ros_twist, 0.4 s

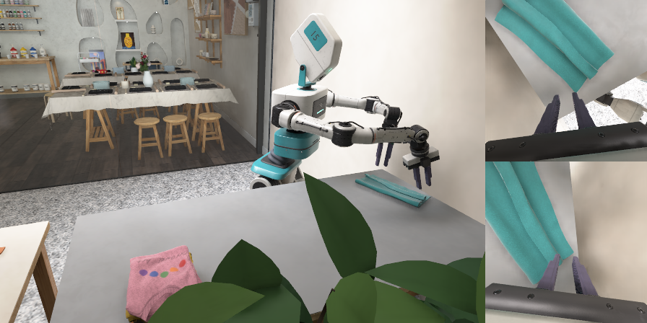R 664 -70 854, 24 29 -93, 77 52 36, 30. L 465 87 852, -2 -2 -100, -88 -48 3, 31. Base. Camera 641 -1550 1478, -48 79 -38, 85 52 0

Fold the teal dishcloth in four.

right_twist: {linear: {x: -0.008, y: 0.001, z: 0.000}, angular: {x: 0.00, y: 0.02, z: -0.03}}
right_gripper: {position: 0.033}
left_twist: {linear: {x: -0.003, y: -0.007, z: 0.000}, angular: {x: 0.00, y: -0.01, z: 0.02}}
left_gripper: {position: 0.028}
cmd_vel: {linear: {x: 0.000, y: 0.000}, angular: {z: 0.000}}
